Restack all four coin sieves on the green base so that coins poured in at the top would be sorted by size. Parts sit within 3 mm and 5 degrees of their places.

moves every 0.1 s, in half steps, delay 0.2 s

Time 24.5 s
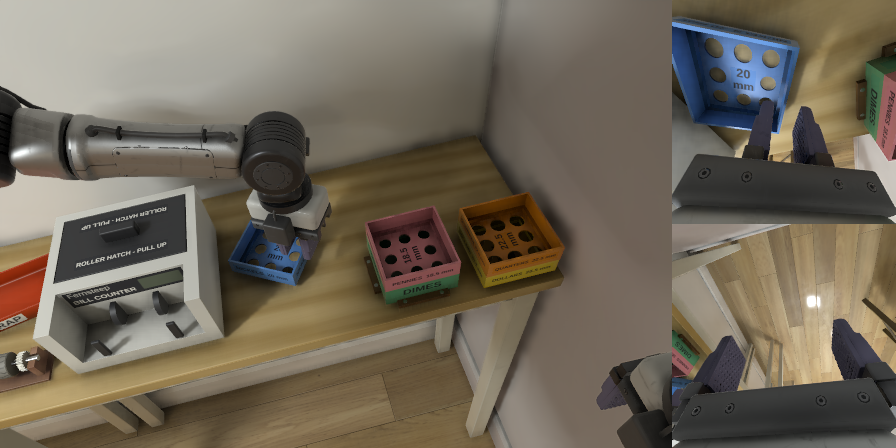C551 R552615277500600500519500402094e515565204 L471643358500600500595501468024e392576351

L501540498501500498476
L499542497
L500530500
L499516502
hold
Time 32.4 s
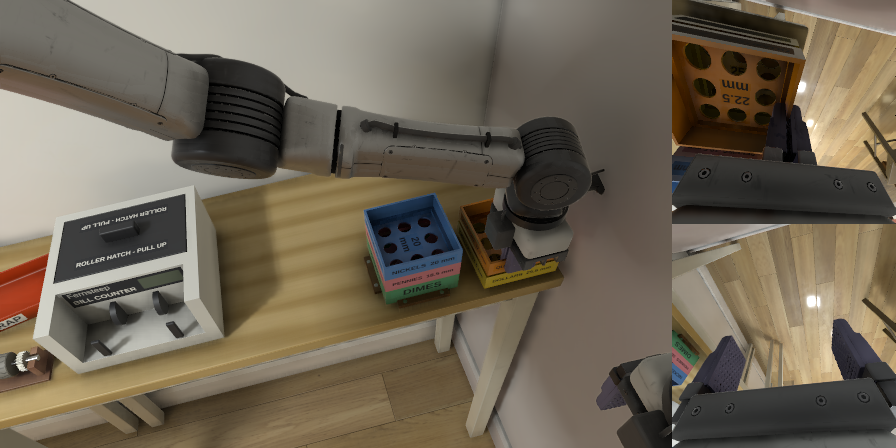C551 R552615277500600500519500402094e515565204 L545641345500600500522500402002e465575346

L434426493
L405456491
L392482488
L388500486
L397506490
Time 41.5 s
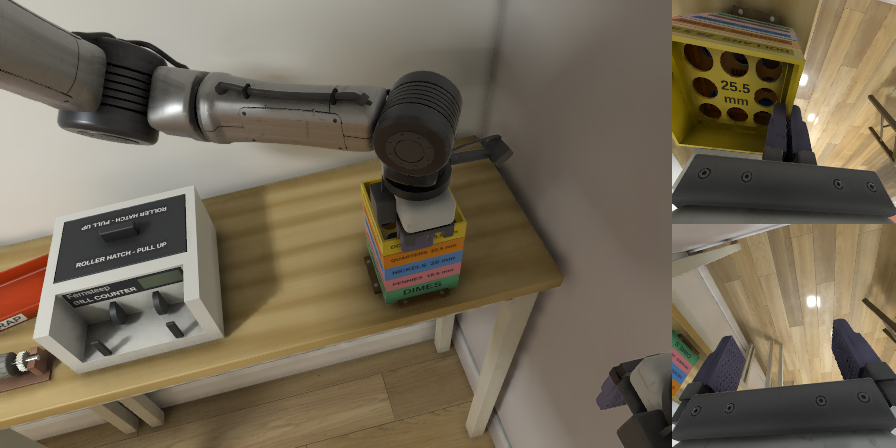C551 R552615277500600500519500402094e515565204 L511623342500600500522500402002e431575362

hold
hold
hold
hold
hold
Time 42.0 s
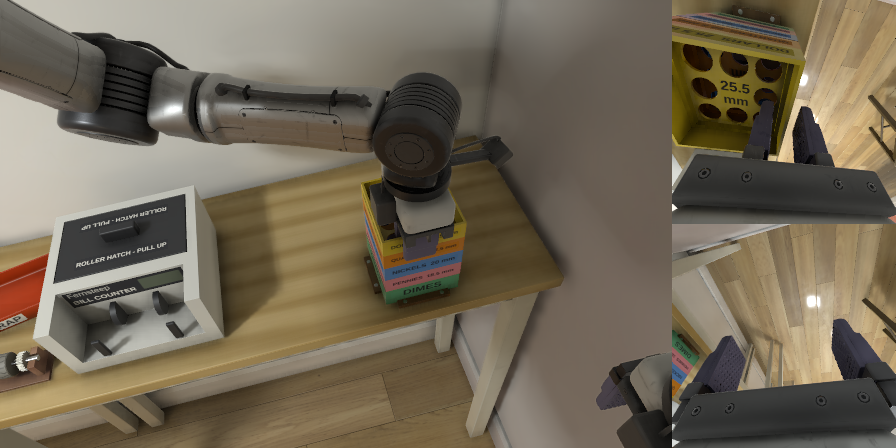C551 R552615277500600500519500402094e515565204 L510623342500600500522500402024e431575362

hold
L500490500
L500476500500500500540
L498450499500500500540
L496430494500500500540
L484424481500500500540
L469436463500500500540
L456460447500500500536e483496506
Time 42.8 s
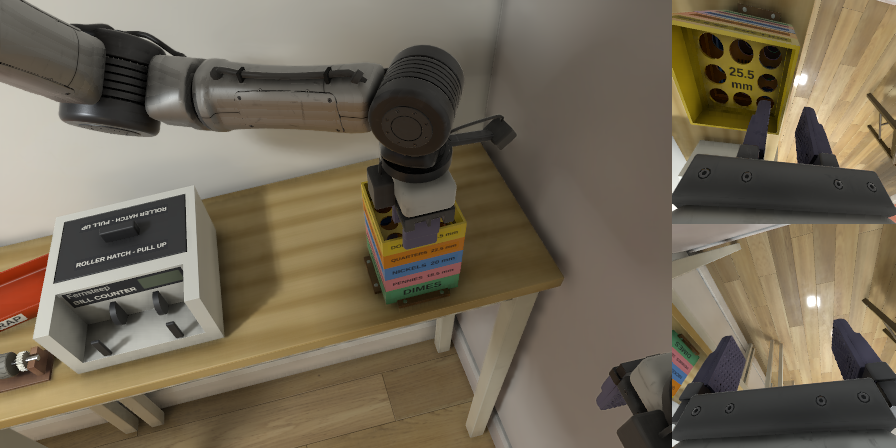C551 R552615277500600500519500402094e515565204 L510614341500600500522500402035e432573364

L451482443e482488513
L462496458e487490512
L477500475
L492502488
hold
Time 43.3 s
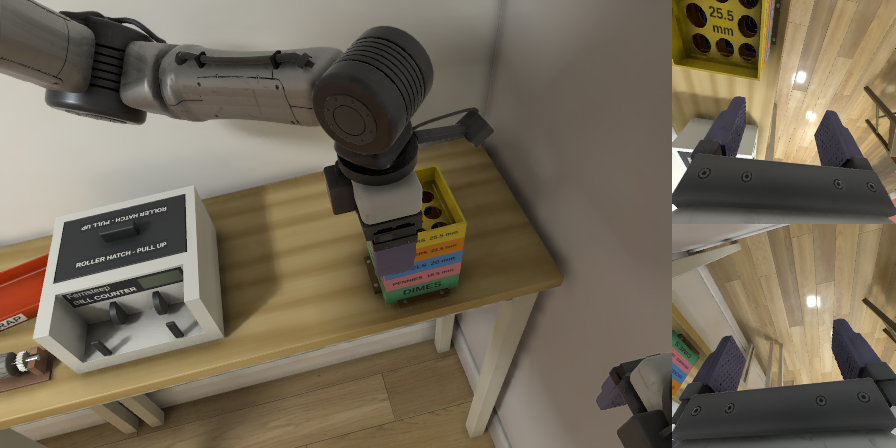C551 R552615277500600500519500402094e515565204 L500604330500600500522500402079e428571367

hold
L500500500
hold
hold
hold
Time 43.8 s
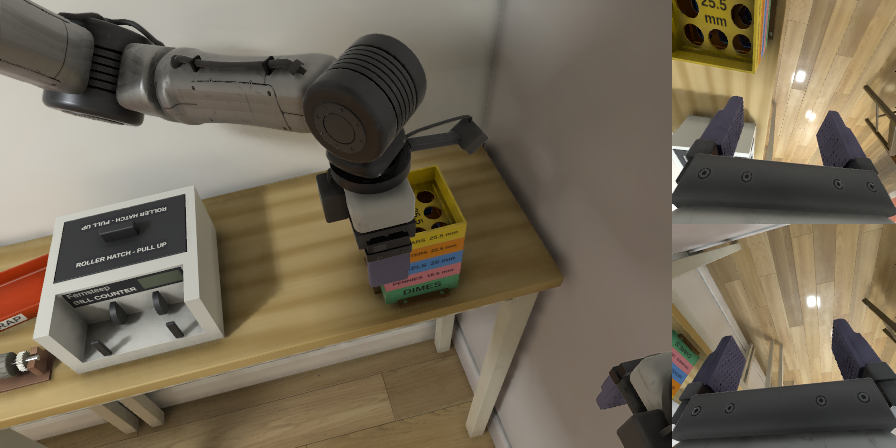C551 R552615277500600500519500402094e515565204 L499604328500600500522500402080e428571366

hold
hold
hold
hold
hold
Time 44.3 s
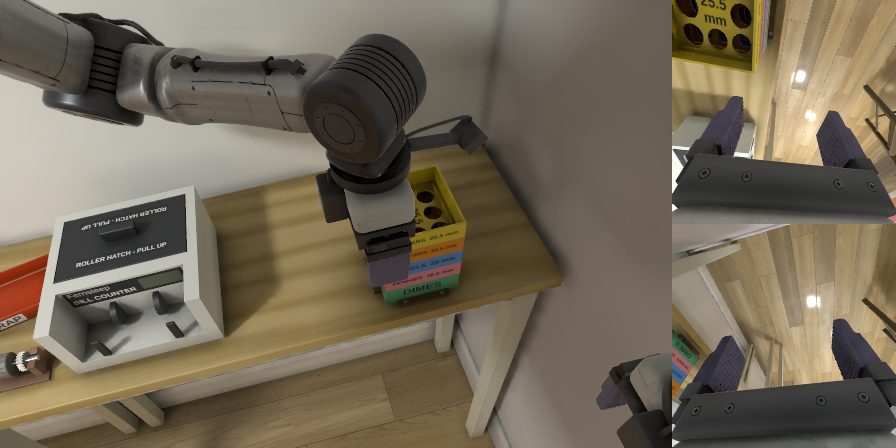C551 R552615277500600500519500402094e515565204 L499604328500600500522500402080e428571366

done
